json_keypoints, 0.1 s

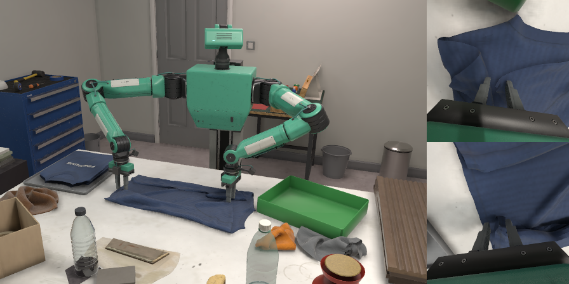R 473 -380 832, 5 -1 -100, 20 98 0, 32. L 448 130 833, 1 0 -100, 97 -25 1, 31. Base. Camera 2000 385 1687, -91 -20 -35, -22 98 2
{"right": {"points": [466.3, -378.7, 952.3, 467.6, -404.9, 832.4, 478.0, -354.5, 832.6]}, "left": {"points": [447.2, 129.5, 952.9, 472.7, 123.3, 833.1, 423.2, 135.9, 832.8]}, "base": [0.0, 0.0, 0.000]}

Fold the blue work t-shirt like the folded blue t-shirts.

{"right": {"points": [465.1, -384.0, 952.6, 466.0, -412.9, 832.7, 477.4, -357.1, 832.9]}, "left": {"points": [444.7, 130.2, 953.1, 472.9, 123.2, 833.3, 418.0, 137.2, 833.0]}, "base": [0.0, 0.2, 0.000]}
